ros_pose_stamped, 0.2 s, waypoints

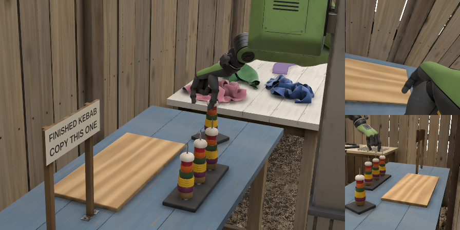R 305 -259 229, 12 16 -98, 88 -48 3, 34, tips 15 13 124, 15 80 125, 6 44 74, -10 40 66. Base. Camera -91 1356 802, 27 -90 -35, -95 -30 3
pose: {position: {x: 0.3046, y: -0.2589, z: 0.2294}, orientation: {x: -0.855, y: -0.508, z: -0.093, w: 0.040}}
gripper: {position: 0.0337}
thumb: {thumb_x: 0.0150, thumb_y: 0.0132, thumb_z: 0.1244}
index: {index_x: 0.0149, index_y: 0.0802, index_z: 0.1253}
middle: {middle_x: 0.0059, middle_y: 0.0436, middle_z: 0.0741}
ring: {ring_x: -0.0102, ring_y: 0.0399, ring_z: 0.0660}
base: {forward: 0.0000, left: 0.0000, turn_left: 0.000}

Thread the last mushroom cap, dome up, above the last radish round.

pose: {position: {x: 0.3451, y: -0.2579, z: 0.2380}, orientation: {x: -0.877, y: -0.471, z: -0.091, w: 0.033}}
gripper: {position: 0.0341}
thumb: {thumb_x: 0.0151, thumb_y: 0.0131, thumb_z: 0.1244}
index: {index_x: 0.0150, index_y: 0.0804, index_z: 0.1254}
middle: {middle_x: 0.0058, middle_y: 0.0438, middle_z: 0.0745}
ring: {ring_x: -0.0102, ring_y: 0.0399, ring_z: 0.0661}
base: {forward: -0.0001, left: 0.0000, turn_left: 0.000}
